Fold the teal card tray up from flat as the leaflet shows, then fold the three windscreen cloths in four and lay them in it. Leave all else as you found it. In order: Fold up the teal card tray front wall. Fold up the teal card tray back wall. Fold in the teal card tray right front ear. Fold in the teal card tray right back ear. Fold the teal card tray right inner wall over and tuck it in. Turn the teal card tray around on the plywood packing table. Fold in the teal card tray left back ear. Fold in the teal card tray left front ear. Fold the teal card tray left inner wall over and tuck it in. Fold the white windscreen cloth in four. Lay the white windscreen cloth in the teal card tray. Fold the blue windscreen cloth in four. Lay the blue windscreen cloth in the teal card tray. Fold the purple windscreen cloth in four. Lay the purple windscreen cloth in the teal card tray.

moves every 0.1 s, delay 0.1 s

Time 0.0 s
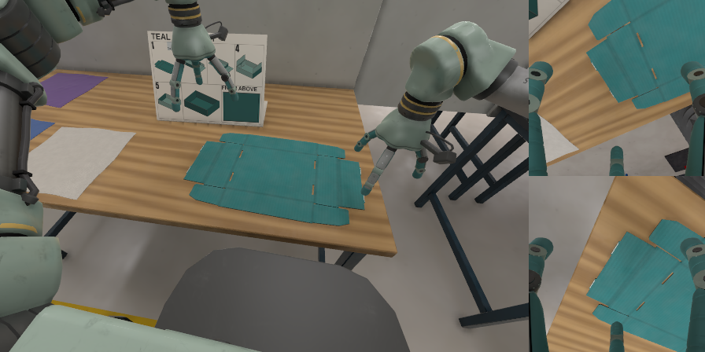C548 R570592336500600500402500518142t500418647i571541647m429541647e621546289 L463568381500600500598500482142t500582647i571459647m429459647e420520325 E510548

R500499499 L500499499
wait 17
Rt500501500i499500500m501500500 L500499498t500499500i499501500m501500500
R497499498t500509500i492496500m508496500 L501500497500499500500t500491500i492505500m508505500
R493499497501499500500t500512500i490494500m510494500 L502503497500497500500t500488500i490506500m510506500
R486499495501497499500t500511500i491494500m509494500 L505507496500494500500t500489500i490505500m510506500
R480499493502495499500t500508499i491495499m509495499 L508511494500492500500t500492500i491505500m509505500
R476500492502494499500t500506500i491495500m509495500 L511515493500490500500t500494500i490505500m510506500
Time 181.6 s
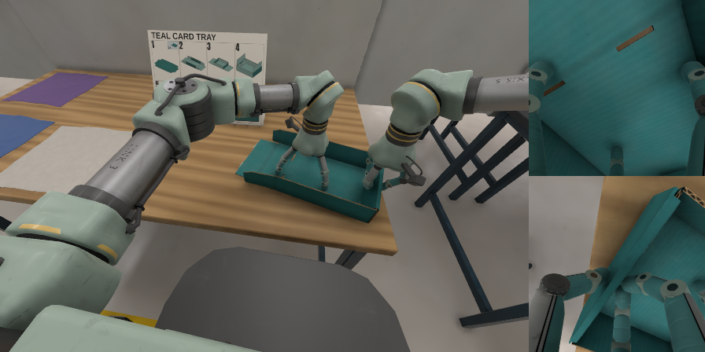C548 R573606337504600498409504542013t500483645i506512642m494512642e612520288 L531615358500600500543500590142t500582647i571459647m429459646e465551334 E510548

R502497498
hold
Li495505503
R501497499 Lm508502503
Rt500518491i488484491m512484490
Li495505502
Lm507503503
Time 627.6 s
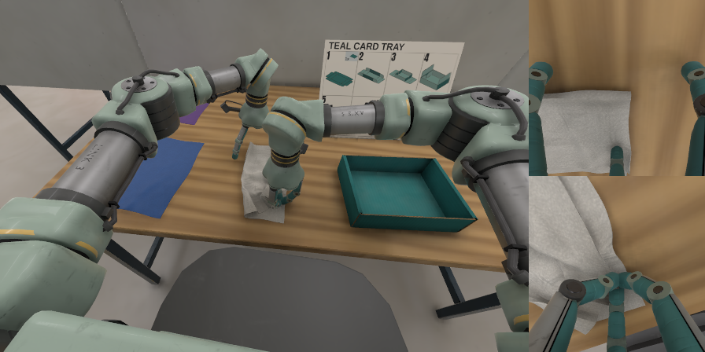C549 R510612330500600500543500410000t500496646i504505647m490505647e577543315 L488610385488599502462494592142t500582646i571459647m429459646e447547333 E509549

Rt500474502i523511500m483510500
Rt500474502i526514501m481512501 Lm505502502
Rt500482501i517510501
R500499498t500488500i507504500m491506500
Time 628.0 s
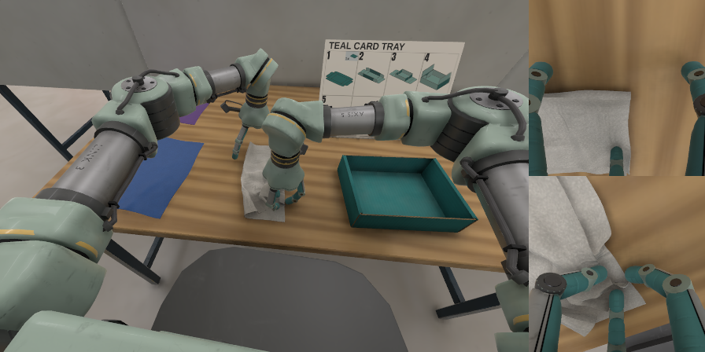C549 R510612330500600500543499410040t500472646i524514646m476513646e577543314 L488610385488599502462494592142t500582646i571459647m429459646e447547333 E509549

R501499497m494504500
R502499496 Lm505502503
R502499495t500504500i494496499m506497499
R502499495t500513497i485491495m517490495
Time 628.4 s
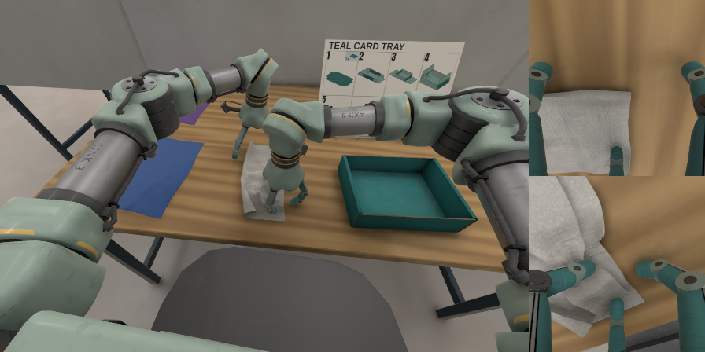C549 R510612329500600500543500410053t500464646i528516646m470518646e578543314 L488610385488599502462494592142t500582646i571459647m429459646e447547333 E509549

R502500495t500521494i478487490m525486490
R502500495t500517494i481489491m520488491 Lm504503502
R502500495t500492503i512507504m489507504
R502499495i519511508
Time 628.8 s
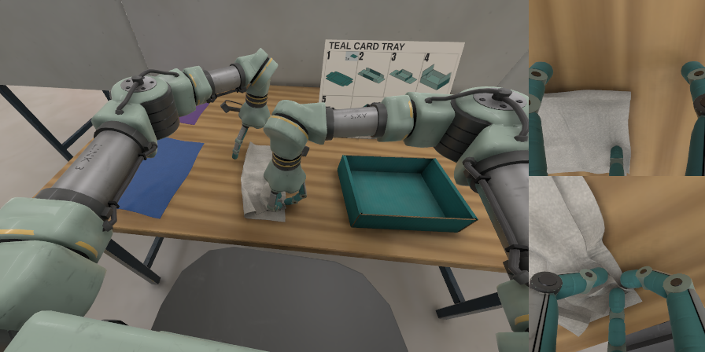C549 R511613328500600500543500410006t500484641i507504638m492505638e578543314 L488610385488599502462494592142t500582646i571459647m429459647e447547333 E509549

R502499495t500486505
R502499495
R502499496t500496501m496502501
R502500496m497501501
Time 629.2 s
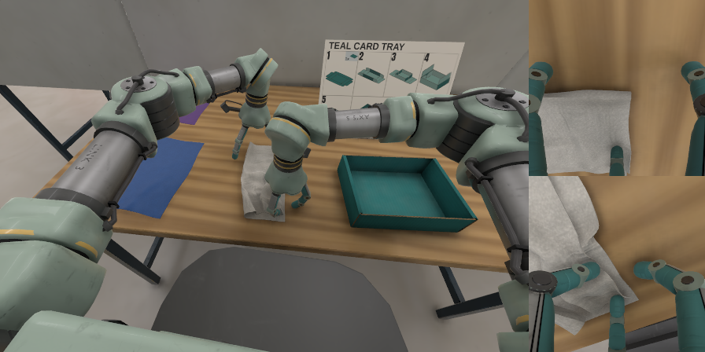C549 R511612327500600500543500410045t500470646i527516646m474515646e579543314 L488610385488599502462494592142t500582646i571459647m429459647e447547333 E509549

R502500495t500497501
R502500495m498501501
R502500495
R502500495500500500500m498502501 Lm504502501
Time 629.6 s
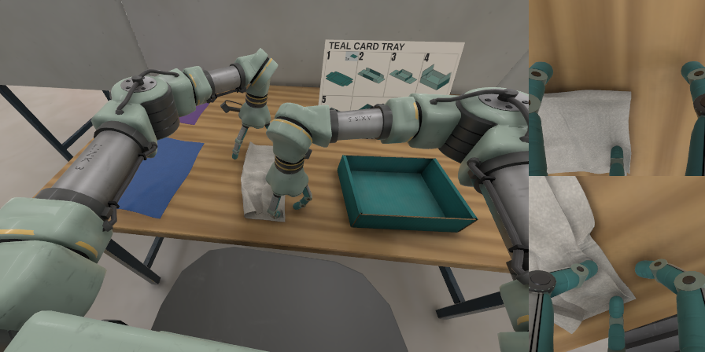C549 R512612326500600500543500410049t500466647i527516646m472515646e580543314 L488610385488599502462494592142t500582646i571459647m429459647e447547333 E509549

R502500495
Rt500501500
hold
R501501497m499502501
